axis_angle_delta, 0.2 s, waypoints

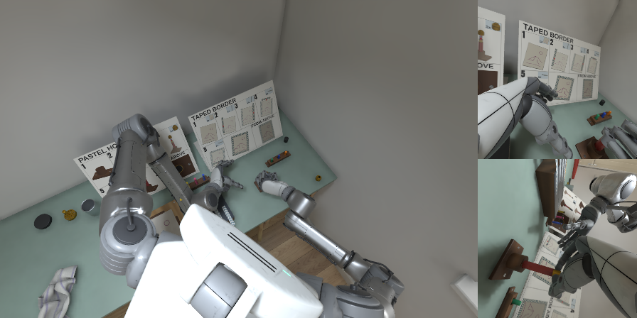R 555 -3 112, 85 30 -43, -30 95 7, 1, tips 18 39 122, 19 63 123, 7 49 68, -11 47 60. L 514 123 114, 49 -59 -64, -77 -64 0, 104, tips 9 10 133, 25 -112 135, 6 -113 135, -11 -113 131. Base. Camera 57 -23 1139, 46 13 -88, 28 -96 0

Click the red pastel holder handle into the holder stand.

right position: 0.0 0.0 -1.0; rotation: -0.35 0.85 -0.39 0.1; gripper: 0.0; thumb: 0.0 1.1 -0.4; index: 0.2 -0.9 -0.4; middle: 0.0 0.0 -0.1; ring: 0.0 0.0 0.0
left position: 0.0 0.0 0.0
base: 0.0 0.0 0.0
